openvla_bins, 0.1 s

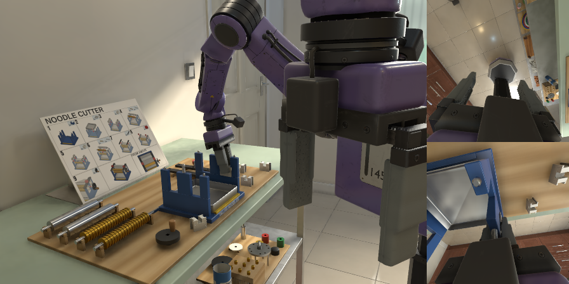R 41 78 1078, 25 96 13, 51 -24 83, 19. L 104 60 293, 4 96 26, -46 -21 86, 94. Base. Camera 456, -4 -96 -26

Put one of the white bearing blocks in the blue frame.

128 128 128 128 128 128 92 128 128 128 128 128 128 255 128 128 128
